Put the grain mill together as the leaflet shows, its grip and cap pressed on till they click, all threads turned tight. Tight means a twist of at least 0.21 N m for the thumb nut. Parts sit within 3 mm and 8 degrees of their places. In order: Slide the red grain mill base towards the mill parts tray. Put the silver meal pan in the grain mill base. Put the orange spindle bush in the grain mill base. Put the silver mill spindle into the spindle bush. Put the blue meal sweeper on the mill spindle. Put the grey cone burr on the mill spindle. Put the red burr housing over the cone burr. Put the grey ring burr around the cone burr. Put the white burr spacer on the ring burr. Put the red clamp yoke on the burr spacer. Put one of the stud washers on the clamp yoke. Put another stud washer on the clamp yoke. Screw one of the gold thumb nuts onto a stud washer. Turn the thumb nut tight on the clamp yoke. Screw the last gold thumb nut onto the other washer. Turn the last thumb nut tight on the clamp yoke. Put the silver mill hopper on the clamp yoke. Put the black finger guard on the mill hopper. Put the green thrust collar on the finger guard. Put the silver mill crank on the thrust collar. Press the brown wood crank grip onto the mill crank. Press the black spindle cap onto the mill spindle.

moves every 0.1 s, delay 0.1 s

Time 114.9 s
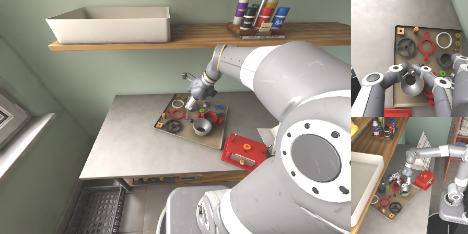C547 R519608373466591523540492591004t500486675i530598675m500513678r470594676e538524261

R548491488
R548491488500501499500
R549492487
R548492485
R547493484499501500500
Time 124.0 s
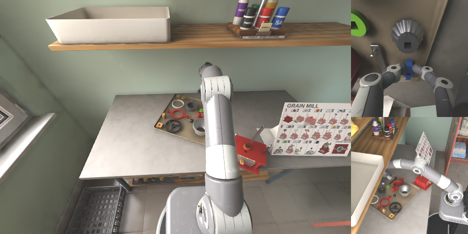C547 R576660430539592490537494593011t500481676i530625657m500516678r470624657e535568343

Ri500492506m500484493r500492506
R499496500t500511496i500492506m500483493r500492506
R499488500499500499500i500492506r500492506
R499481495500500499500i500492505r500492505
R500477486501500500500i500492505r500492505
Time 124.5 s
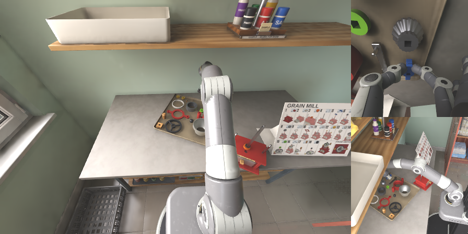C547 R575658430540591490537494593008t500483675i530614666m500514677r470613666e535568343

R501476473502501500500i500492505r500492505
R501480460502501501500i500492505r500492505
R502482452502501501500i500492505r500492504
R503481451
R503480452500501500500i500497501r500495502
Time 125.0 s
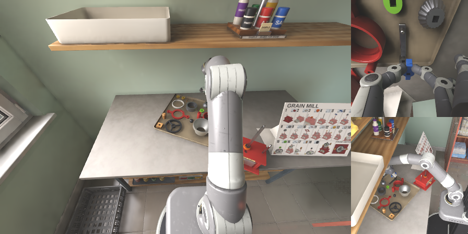C547 R576646413539592493538491592008t500483675i530601674m500514677r470601674e534549326

R503478453500501500500r500496502
R503475453500502500500
R504473455499502500500i500497501
R505470458
R505467461498502500500
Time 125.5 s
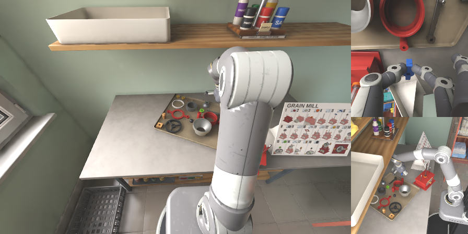C547 R578634387539592494539489591008t500483675i530598675m500514677r470595676e535532301

R505464462497502500500
R505463464497502500500
R506462466
R506462467497501499500
R505464470497501499500
